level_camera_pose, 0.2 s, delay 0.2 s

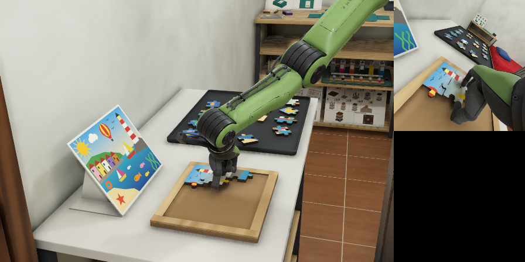R 39 601 1036, -4 100 -1, 29 2 96, 26, tips 16 20 106, 16 78 109, 6 44 63, -10 43 56. Base. Camera 623, -1 40 91, 100 3 0
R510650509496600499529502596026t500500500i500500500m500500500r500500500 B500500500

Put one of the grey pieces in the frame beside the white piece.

R510650509496600500529502596026t500499500i500501501
